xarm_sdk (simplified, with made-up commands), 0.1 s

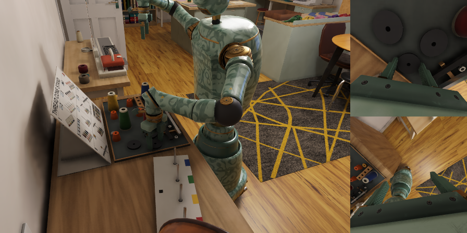R 360 -385 295, 0 0 -100, -34 -94 0, 110. L 445 294 21, 0 1 -100, -79 -61 -1, 56. Base. Camera 581 1083 666, -23 -81 -54, -96 26 1
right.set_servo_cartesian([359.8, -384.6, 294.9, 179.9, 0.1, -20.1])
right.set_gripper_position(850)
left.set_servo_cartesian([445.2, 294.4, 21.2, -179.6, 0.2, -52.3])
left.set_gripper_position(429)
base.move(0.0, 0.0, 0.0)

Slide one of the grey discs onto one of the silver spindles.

right.set_servo_cartesian([359.7, -384.5, 294.9, 179.9, 0.1, -20.1])
left.set_servo_cartesian([445.3, 300.6, 44.8, -179.5, 0.1, -52.3])
left.set_gripper_position(352)
base.move(0.0, -0.1, 0.0)
